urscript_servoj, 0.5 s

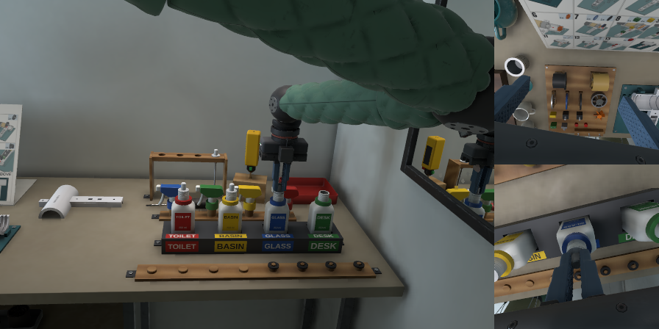R joints 47 65 -66 97 71 -76 20, 714 -502 970, 0 0 -100, 19 -98 0, 10. L joints 35 66 -37 99 71 -94 22, 716 569 1107, 0 0 -100, 0 -100 0, 110. Torso joints 930. Base. Camera -257 -467 1383, 93 5 -35, 8 -99 7
servoj([0.8219, 1.1299, -1.1583, 1.6859, 1.2347, -1.3281, 0.3450]) # right
rq_move(231) # right
servoj([0.6107, 1.1506, -0.6373, 1.7271, 1.2351, -1.6330, 0.3921]) # left
rq_move(0) # left
set_torso([0.930])
set_base([0.000, 0.000, 0.0000])

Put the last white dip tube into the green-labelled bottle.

servoj([0.8198, 1.1289, -1.1585, 1.6847, 1.2340, -1.3268, 0.3451]) # right
rq_move(194) # right
set_base([0.000, 0.000, 0.0003])
